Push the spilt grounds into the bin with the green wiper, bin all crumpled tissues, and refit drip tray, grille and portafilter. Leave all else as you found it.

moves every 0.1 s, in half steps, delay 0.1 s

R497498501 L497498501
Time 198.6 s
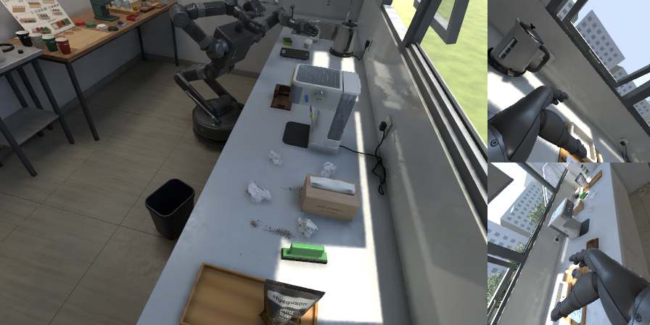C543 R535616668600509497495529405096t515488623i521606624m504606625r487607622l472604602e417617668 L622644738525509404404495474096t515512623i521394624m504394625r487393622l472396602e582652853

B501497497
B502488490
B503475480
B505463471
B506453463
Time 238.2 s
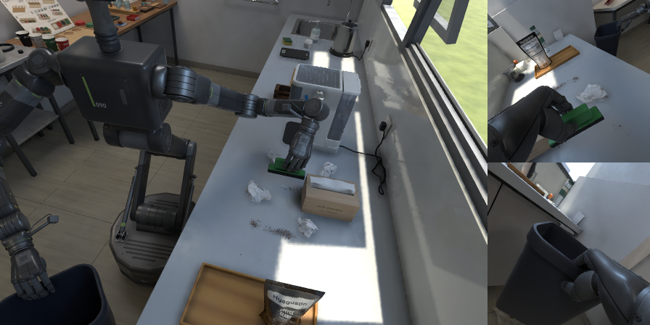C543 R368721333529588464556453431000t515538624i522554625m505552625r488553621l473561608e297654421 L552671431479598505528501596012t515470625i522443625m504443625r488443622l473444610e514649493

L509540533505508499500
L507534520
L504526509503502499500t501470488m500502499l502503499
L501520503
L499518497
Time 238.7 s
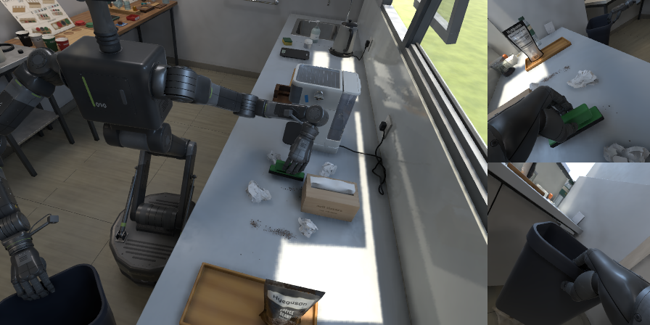C543 R368721333529588464556453431000t515538624i522554625m505552625r488553621l473561608e297654421 L555682438481598510533497594013t515470625i522443625m504442625r488444622l473445609e512650495

L499514497
L499508497
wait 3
L497498501t502470488i498518493l500502499
hold
L497500498
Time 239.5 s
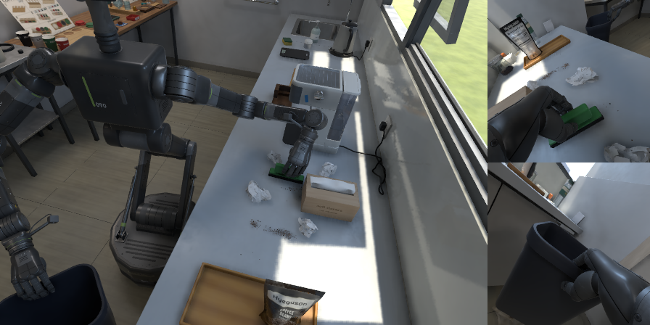C543 R368721333529588464556453431000t515538624i522554625m505552625r488553621l473561608e297654421 L555684438481598510533497595013t516470625i522443626m504442625r488444622l473445609e512651494

hold
L496500495
L494500490
L494500483
L492500477
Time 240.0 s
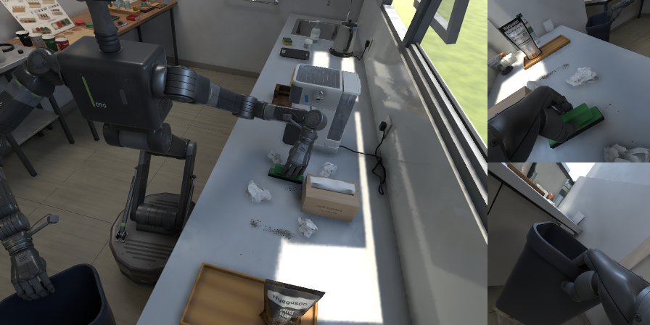C543 R368721333529588464556453431000t515538624i522554625m505552625r488553621l473561608e297654421 L555685437481598510533497594013t516470625i522443626m504442625r488444622l473444609e512651494

L493500473
L491500472
L492498470
Rt504536481i498485493m500489494 L492498470
L491498472
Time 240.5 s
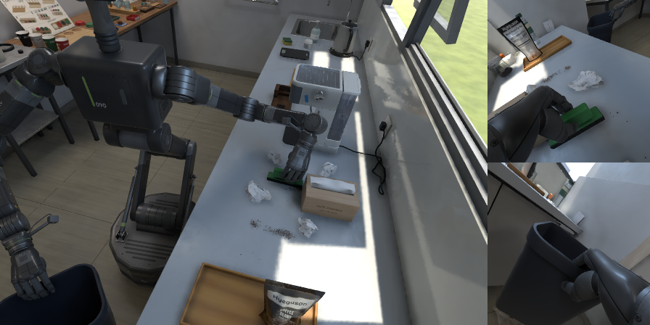C543 R368721333529588464556453431000t515538624i522554625m504552625r488553621l473561608e297654421 L553685430481598510533496594013t516470625i522443626m504442625r488444622l473444609e514652491

L492498474
Ri500486494m502488493 L493500480i497519491m500502500l502502499
L495498485
L496498491
Li503518492l500501500
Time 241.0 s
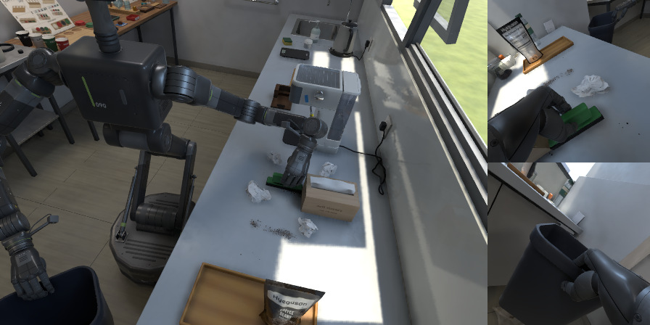C543 R368721333529588464556453431000t515538624i521554625m503552625r488552620l473561608e297654421 L551684425481598510533497594012t514469624i516442625m504442626r488444621l474445609e514653489

Ri499485494
hold
Ri498484493 Li499520492l499501500
hold
hold
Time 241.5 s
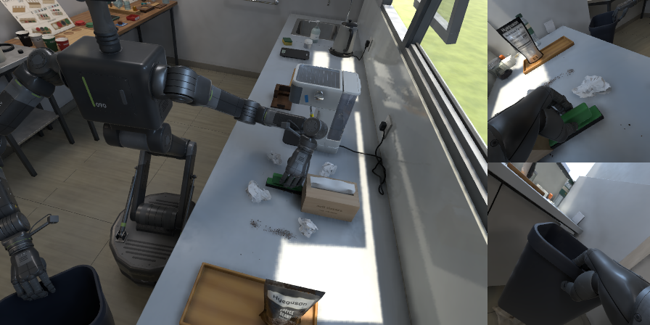C543 R368721333529588464556453431000t515538624i520554625m503552625r488552621l473561608e297654421 L552685424481598510533497595013t516470625i524443626m504442626r488444622l474444609e514653489

Ri500486495 L498498499
hold
Rr500499500
hold
hold
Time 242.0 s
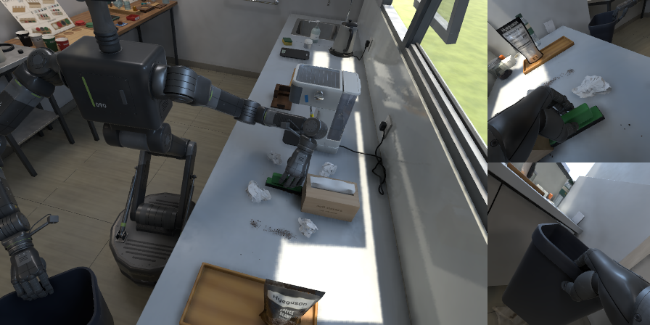C543 R368721333529588464556453431000t515538624i518554625m503551624r488551620l473561608e297654421 L552685424481598510533497595012t517470625i525443626m504442626r488443622l474444609e514653489

hold
L498498499t500471489i495520491l499503499
L497500494
L495500485500502500500
L492498474
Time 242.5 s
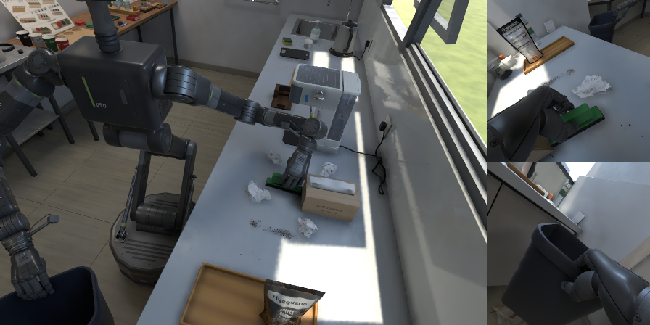C543 R368721333529588464556453431000t515538624i518554625m503551624r488551620l473561608e297654421 L551685424481598510533497594013t517471625i526444625m504443626r488444621l474445609e515653488

L490498464500502500500
Rt503535481i502485494m502488493 L488498456500504500500
L488498454
L488500454500504500500
Ri498484492 L488498456t500469488i494520491m500501500r500501500
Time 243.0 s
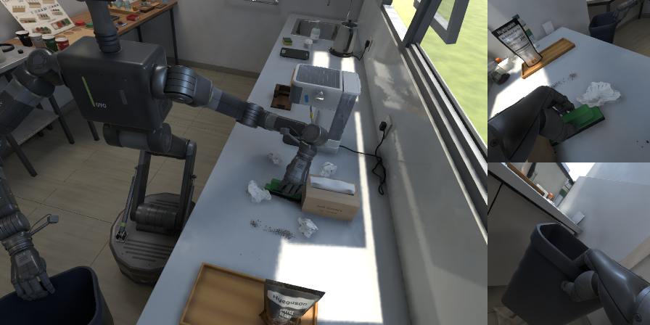C543 R368721333529588464556453431000t515538624i522554626m503551624r488552621l473561608e297654421 L549685414481598511535496594013t517471625i526445625m504443625r488444621l474445609e517653483

L488500456498504499500
L487500455498504499500
L482500455500504500500t501470488i499518492m500501499r500502499
L479500456500506500500
L478500457
